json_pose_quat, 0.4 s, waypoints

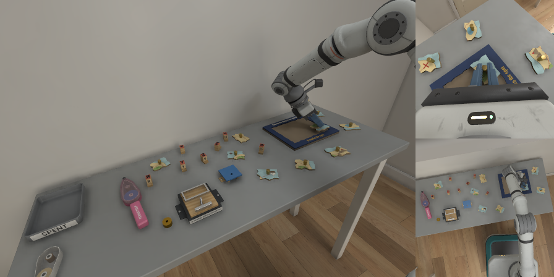R 668 -62 40, -27 -61 -74, -91 40 0, 11. Camera 84 527 465, 83 -19 -53, -28 -96 -9
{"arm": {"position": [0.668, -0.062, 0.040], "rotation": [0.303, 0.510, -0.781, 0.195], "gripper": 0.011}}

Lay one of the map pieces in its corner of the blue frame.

{"arm": {"position": [0.667, -0.063, 0.031], "rotation": [0.302, 0.510, -0.781, 0.195], "gripper": 0.000}}
